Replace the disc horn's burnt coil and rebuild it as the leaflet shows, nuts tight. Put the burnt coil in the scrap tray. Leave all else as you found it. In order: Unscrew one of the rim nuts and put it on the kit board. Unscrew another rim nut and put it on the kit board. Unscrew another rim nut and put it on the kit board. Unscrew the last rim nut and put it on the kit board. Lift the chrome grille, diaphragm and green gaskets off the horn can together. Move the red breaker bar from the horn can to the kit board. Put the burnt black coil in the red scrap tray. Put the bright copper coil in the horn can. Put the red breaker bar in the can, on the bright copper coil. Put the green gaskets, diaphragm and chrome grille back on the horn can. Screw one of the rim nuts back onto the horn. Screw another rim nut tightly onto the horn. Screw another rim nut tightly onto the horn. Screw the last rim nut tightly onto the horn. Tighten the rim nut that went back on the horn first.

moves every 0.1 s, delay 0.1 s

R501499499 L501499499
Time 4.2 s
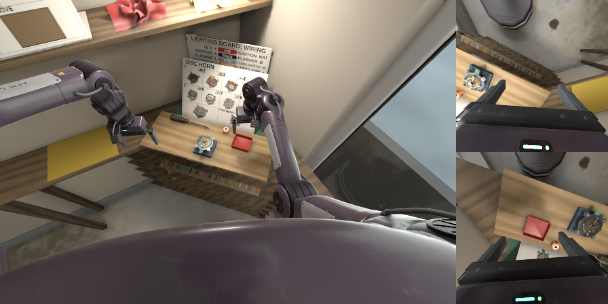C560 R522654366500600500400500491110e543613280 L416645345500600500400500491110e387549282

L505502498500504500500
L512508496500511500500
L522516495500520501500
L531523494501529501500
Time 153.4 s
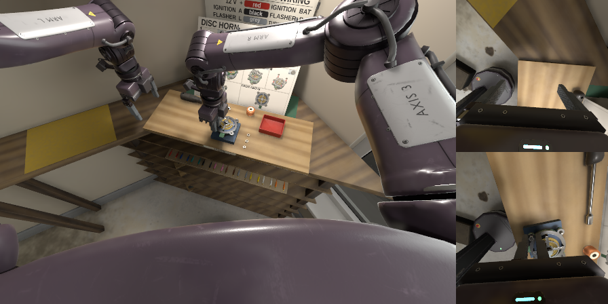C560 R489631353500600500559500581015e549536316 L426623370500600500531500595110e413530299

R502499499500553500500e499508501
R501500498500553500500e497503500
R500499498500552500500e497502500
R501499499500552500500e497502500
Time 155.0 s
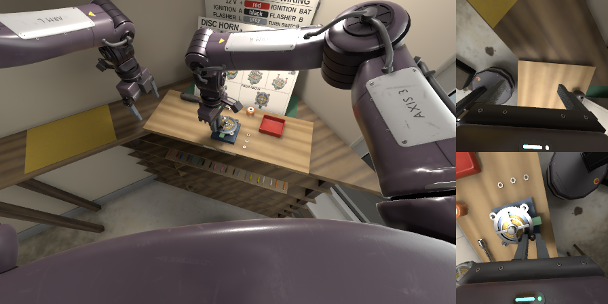C560 R489631353500600500444500417015e549538316 L426623370500600500531500595110e413530299

R502499499500532500500
R501499499500512500500
hold
hold
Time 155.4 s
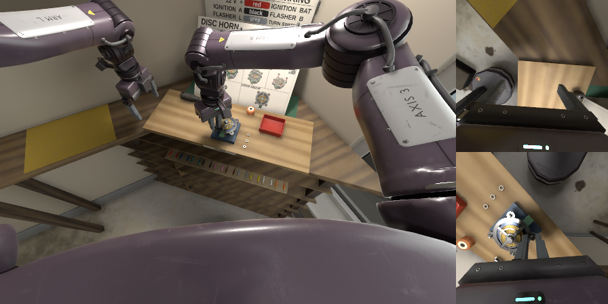C560 R489631353500600500417500445009e549538316 L426622370500600500531500595110e413530299

hold
hold
hold
R502499499500478500500
R502499499501456500500
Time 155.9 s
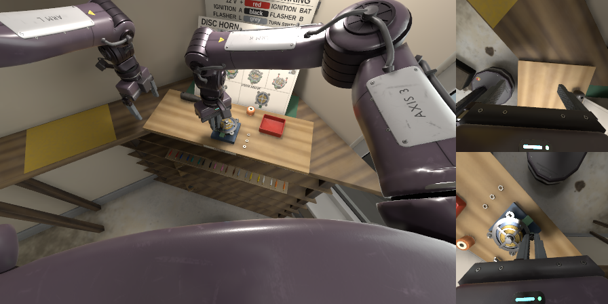C560 R489631353500600500425500434009e549537316 L426622371500600500531500595110e413530299

R502499499501448500500e493486497
R502499499500447500500
R502499499500447500500
R502500500501447499500
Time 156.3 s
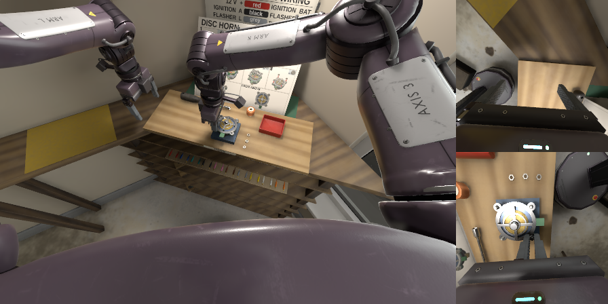C560 R489631353499600500494499400009e547531315 L426623371500600500531500595110e413530299

R502500500501447499500e488486494
R503499500501448500500
R503499500501448500500e494493497
R502499500501447500500e496501500
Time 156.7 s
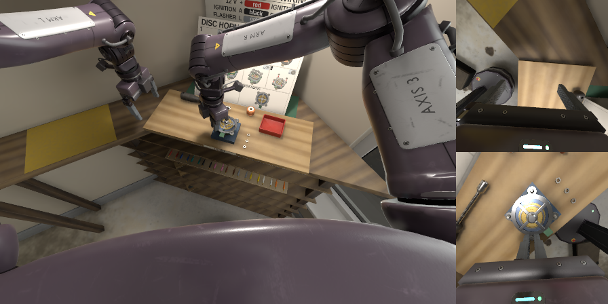C560 R489631353500600500568500426009e545526313 L426622371500600500531500595110e413530299

R502500500501447500500e498504501
R502500500501448500500e498504501
R502500500501448500500e497503501
R502499500501447500500e497501500
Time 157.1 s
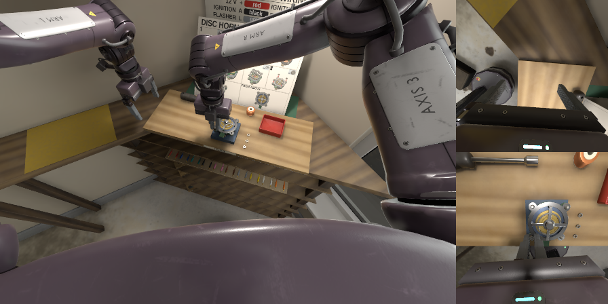C560 R489631353500600500600500498009e545526313 L426623371500600500531500595110e413530299

R502499500501447500500e497502500
R502499500501447500500e497504501
R502499500501448500500e497501500
R501499500501448500500e496501500
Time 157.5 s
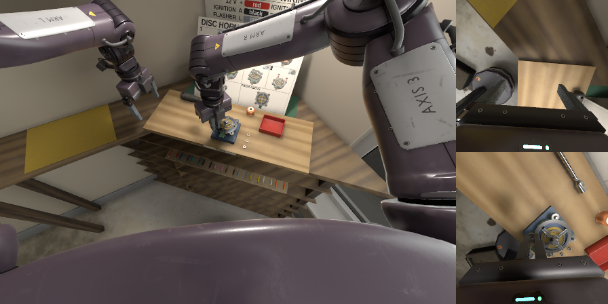C560 R489631353500600500578500563009e545526313 L426622371500600500531500595110e413530299

R501499500501447500500e497504501
R501499500500447500500e498505501
R501499500500448500500e497502500
R501499500501447500500e497501500
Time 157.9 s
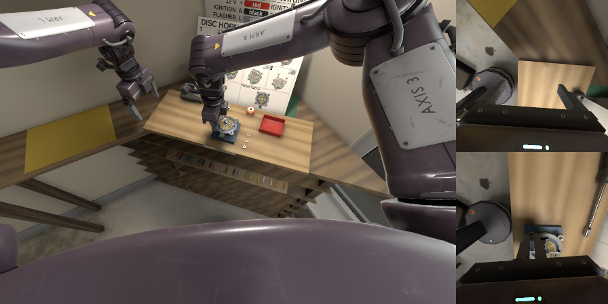C560 R489631353500600500499500600009e544526313 L426622371500600500531500595110e413530299

R501499499501447500500e497501500
R501499499500447500500e497502500
R501499499500447500500
R501499499501451500510
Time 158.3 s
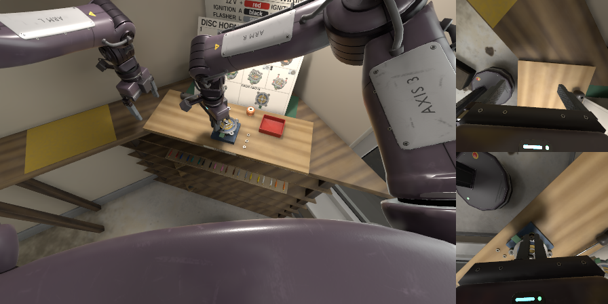C560 R489631353500600500427500569009e544524312 L426623370500600500531500595110e413530299

R501499499501469500506
R501499499500488500500
R501499499500497500500
hold
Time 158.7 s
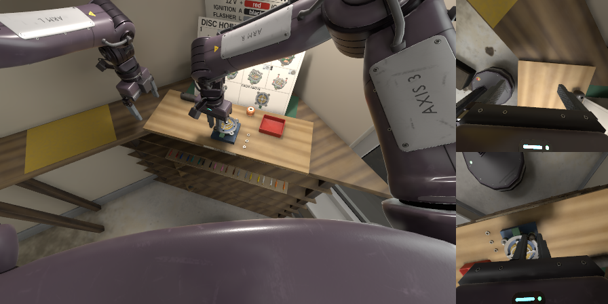C560 R489631353500600500411500545019e542522311 L426622371500600500531500595110e413530299

hold
hold
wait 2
R502500499500522500500
R502500499500544500500
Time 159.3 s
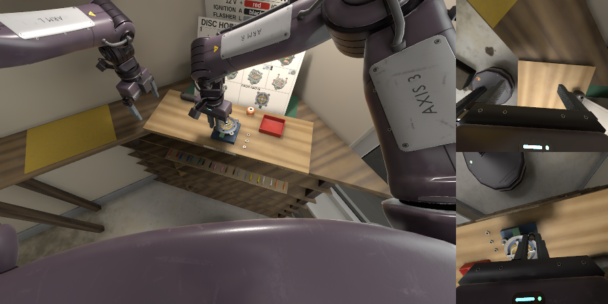C560 R489631353500600500413500549015e543523312 L426622370500600500531500595110e413530299

R502500499500552500500
R501499499500553500500
R501499499500553501500
R501499499500553501500
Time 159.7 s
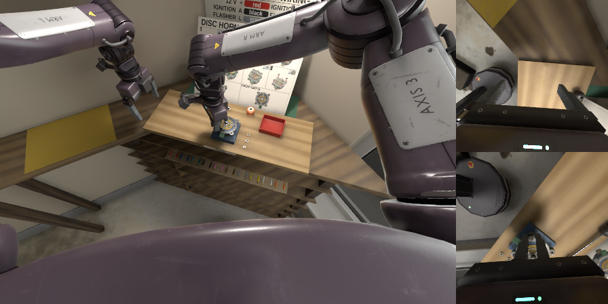C560 R489631353500600500473500596015e546530314 L426622370500600500531500595110e413530299

R502499498500553500500
R501499498500552500500
R501500499500552500500
R502500499500553500500
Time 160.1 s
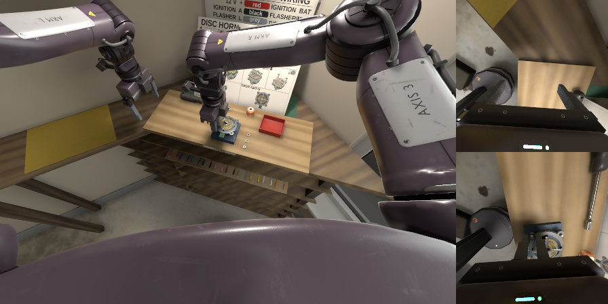C560 R489631353500600500550500587015e549536316 L426622370500600500531500595110e413530299

R502499498500553500500e499507501
R501499499500553500500e496502500
R500499499500552500500e496503500
R500499498500552500500e497502500
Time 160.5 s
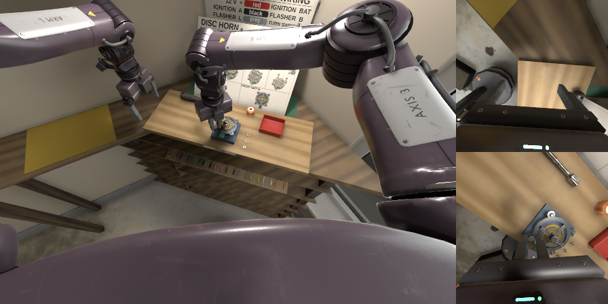C560 R489631353500600500597500524015e549538316 L426623370500600500531500595110e413530299

R501500498500553500500e497497499
R502500499500553500500
R501499499500553500500e497503500
R501499499500553500500e497501500
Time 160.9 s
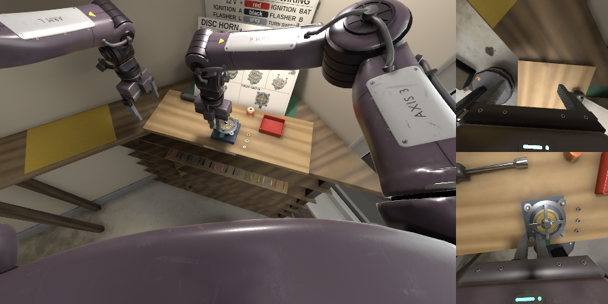C560 R489631353500600500590500455015e550538317 L426623370500600500531500595110e413530299

R501499498500552500500e497501500
R501499498500553501500e498501500
R502500499500553500500e498503500
R502499499500552500500e496502500
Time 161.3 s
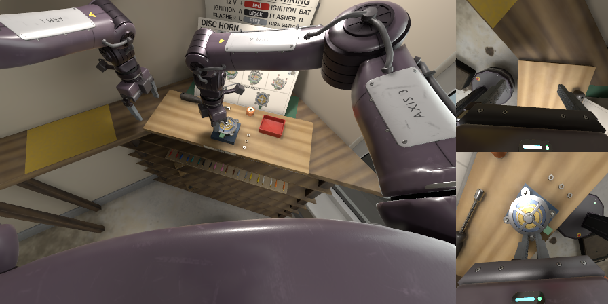C560 R489631353500600500530500405015e550538316 L426623370500600500531500595110e413530299

R501499499500552500500e497502500
R501499499500553500500e497502500
R501500498500553500500e497499499
R501500498500549500485
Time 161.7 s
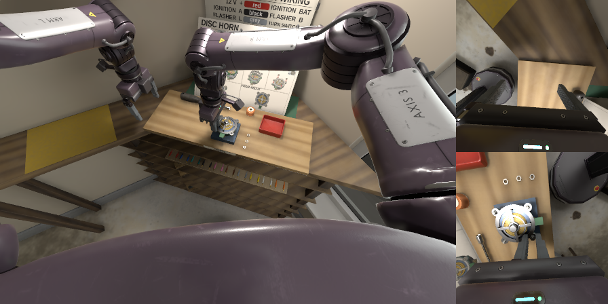C560 R489631353500600500452500412015e550538317 L426623370500600500531500595110e413530299

R501499499500532501500e499503500
R502499499500513501500
R502499499500503500500
hold
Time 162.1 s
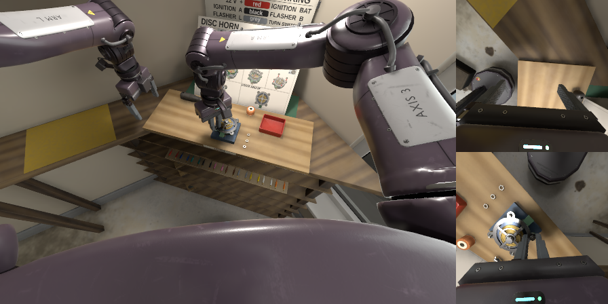C560 R489630353500600500416500445010e550537316 L426622370500600500531500595110e413530299

hold
hold
hold
hold
R502499499500478500500
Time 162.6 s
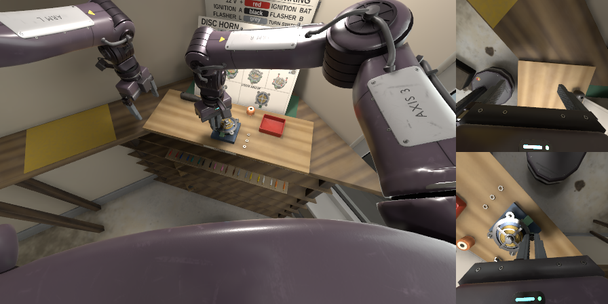C560 R489630353500600500416500445009e550538317 L426622371500600500531500595110e413530299

R502499499500455500500
R502499499501447500500
R502499499501447500500e491487497
R502499499501447499500
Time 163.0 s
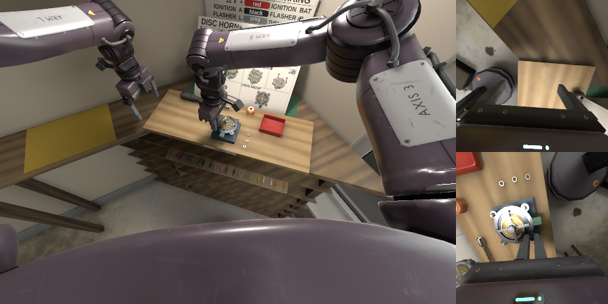C560 R489631353499600500475500403009e548533315 L426622370500600500531500595110e413530299

R502499499501448499500
R501499499501448500500e489487495
R502499500500447500500
R502499500500447500500e492494497
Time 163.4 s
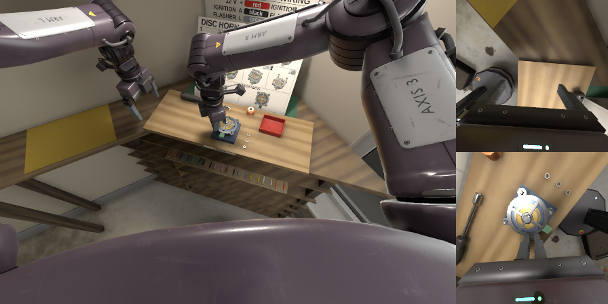C560 R489631353500600500543500410009e546528314 L426622370500600500531500595110e413530299

R502499499501447500500e496499499
R502500499501447500500e496501500
R502499499501448500500e497503501
R502499500500448500500e498504501
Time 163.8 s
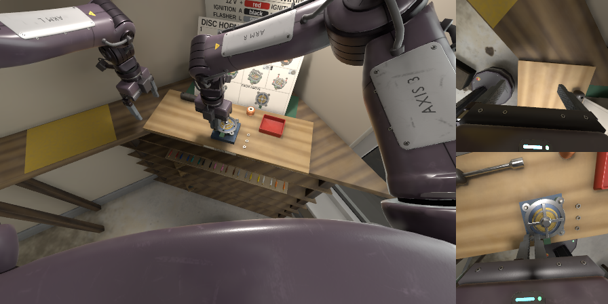C560 R489631353500600500598500478009e545526313 L426622371500600500531500595110e413530299

R502499499500448500500e497504501
R502499499501447500500e497502500
R501500499501447500500e496502500
R501499499501447500500e495501500
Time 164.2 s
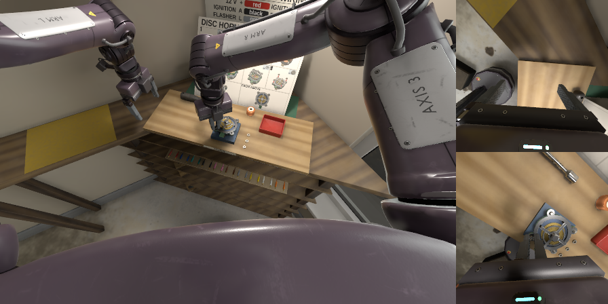C560 R489631353500600500584500555009e545526313 L426622371500600500531500595110e413530299

R502499500500447500500e496502500
R502499500500448500500e497502500
R502499499501448500500e496501500
R502499499501447500500e497503501
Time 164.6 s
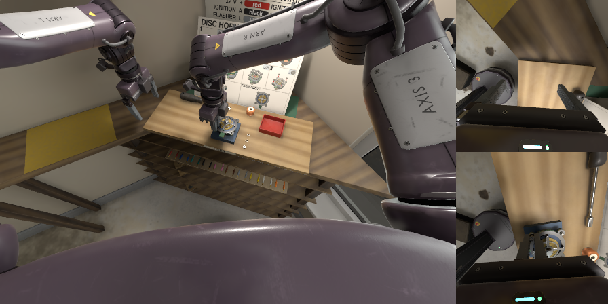C560 R489631353499600500519500598009e545525313 L426622371500600500531500595110e413530299

R502499500500447499500e497505501
R501499499500448499500e496505501
R501499499500448500500
R501500499500447500500
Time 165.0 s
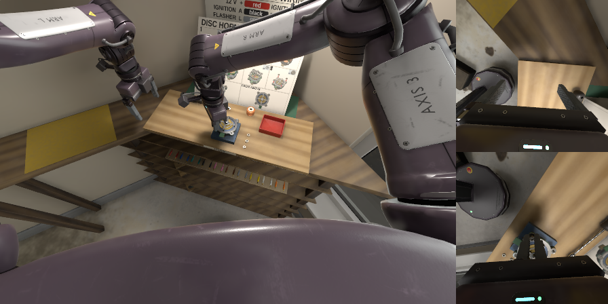C560 R489631353500600500443500582009e544525313 L426623371500600500531500595110e413530299

R501499499501450500510
R502499499501468500506
R501499499500488500500
hold
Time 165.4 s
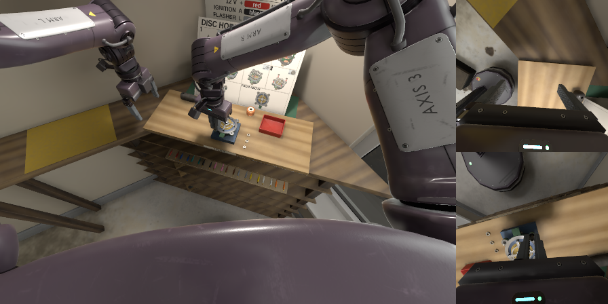C560 R489631353500600501411500546010e542521311 L426623371500600500531500595110e413530299

R501500499500500500500
hold
R501499498
hold
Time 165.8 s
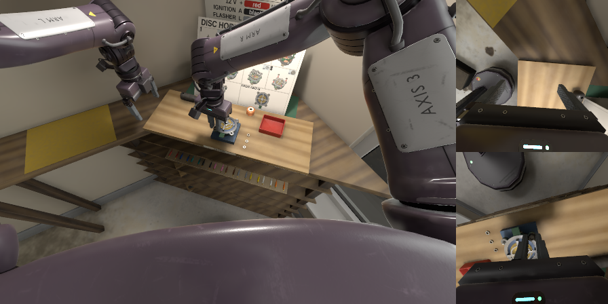C560 R489631353500600500411500545015e541521311 L426623370500600500531500595110e413530299

hold
hold
R501499499500523500500
R501499499500546500500
R502500499500554501500
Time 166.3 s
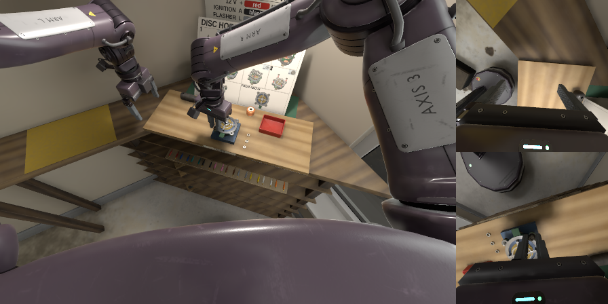C560 R489631353500600500418500557015e542522311 L426623371500600500531500595110e413530299

R502500499500554501500
R502500499500554500500
R501499498500554500500
R500499498500554500500
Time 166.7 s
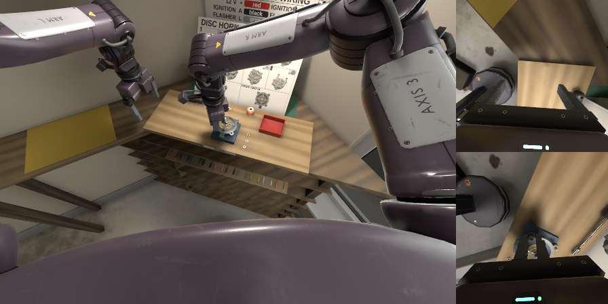C560 R489631353500600500496500600015e547530315 L426623370500600500531500595110e413530299

R501499499500555500500
R501500499500555500500
R502500499500551500485
R502499499500532500500
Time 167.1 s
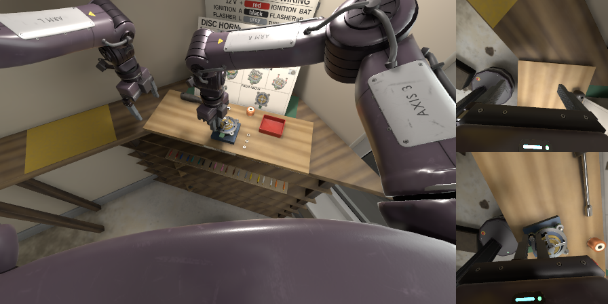C560 R489631353500600500571500571015e549537316 L426623370500600500531500595110e413530299

R501499499500513500500
hold
hold
hold
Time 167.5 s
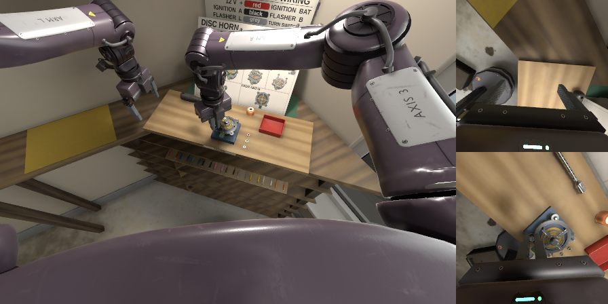C560 R489631353500600500584500555009e550538317 L426623371500600500531500595110e413530299

hold
hold
R502499499501480500500
R502499499501461500500
R502499499500455500500
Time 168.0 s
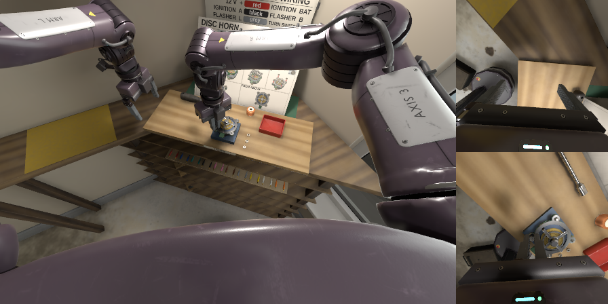C560 R489631353500600500570500571009e549536316 L426623370500600500531500595110e413530299

R502499499500455500500
R502499499500454500500
R502499499500454500500
R502499499501454500500e490486495
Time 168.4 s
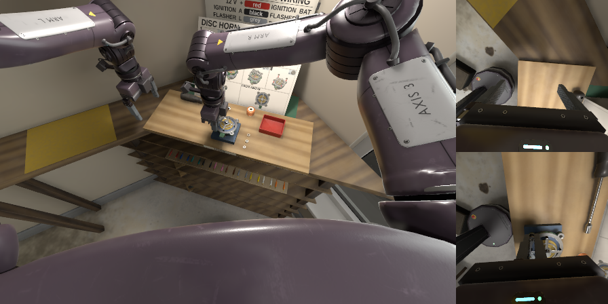C560 R489631353500600500509500600009e547531315 L426623370500600500531500595110e413530299

R502499499501455500500
R502499499500455500500
R502499499500454499500
R502499500501454500500
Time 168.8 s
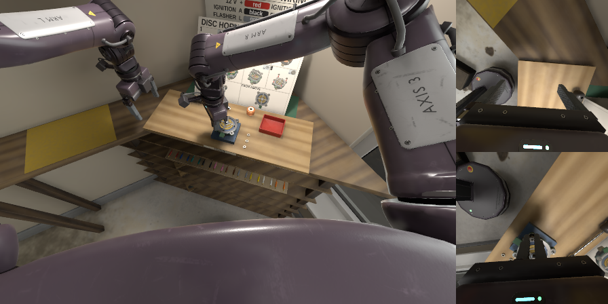C560 R489631353500600500443500582009e544524312 L426622371500600500531500595110e413530299

R502499500501458500500
R502496499500474500500
R501494499500491500500
hold
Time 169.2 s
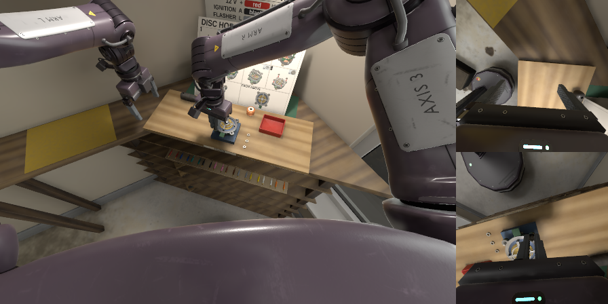C560 R489630353500600500411500546009e542521311 L426622371500600500531500595110e413530299

R501498499
hold
hold
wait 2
R503493499500511500500
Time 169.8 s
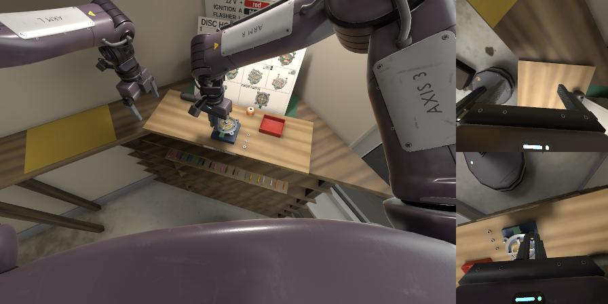C560 R489629353500600500411500545009e542520311 L426622370500600500531500595110e413530299

R507486499500524500500
R514486501500536500500
R522490503500545500500
R529495505500549500500
